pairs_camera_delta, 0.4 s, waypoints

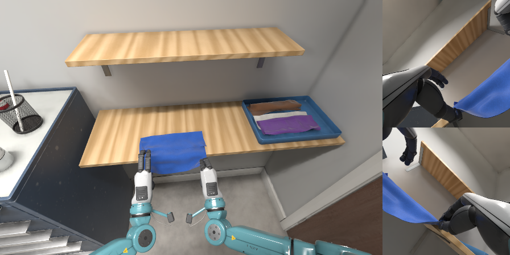R 44 129 640, -9 -43 90, -4 -90 -43, 0, tips 15 39 125, 20 49 125, 6 46 125. L -149 125 611, -10 -47 88, 4 88 48, 71, tips 15 -3 125, 21 -89 125, 4 -89 125. Base. Camera 562, 0 -67 -74

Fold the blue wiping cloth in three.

R: thumb thumb_x=+3 thumb_y=+25 thumb_z=-10 index index_x=-1 index_y=-17 index_z=-8 middle middle_x=-1 middle_y=-8 middle_z=-5 | L: position x=+0 y=+4 z=+3 rotation rx=-0.5 ry=+0.0 rz=+0.0 grip=-10 thumb thumb_x=+0 thumb_y=-4 thumb_z=+0 index index_x=+0 index_y=+7 index_z=+0 middle middle_x=+0 middle_y=+8 middle_z=+0 | base forward=+0 left=+0 turn_left=+0.0
